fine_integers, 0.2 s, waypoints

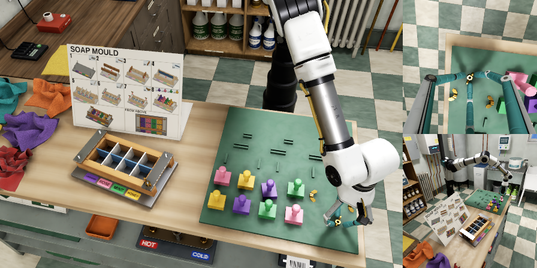R 563 -542 28, 0 0 -100, -99 -14 0, 25, tips 0 -18 199, 17 10 200, -16 10 199. Base. Camera 622 -1063 914, -49 42 -76, 70 71 -6
56269,-54215,2788,-23731,20573,0,2507,0,-1846,19912,1666,981,19966,-1641,959,19938,0,0,0

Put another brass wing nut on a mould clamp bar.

56351,-54213,2007,-23736,20538,-27,2521,0,-1856,19964,1629,972,20007,-1694,963,19983,4,13,-3
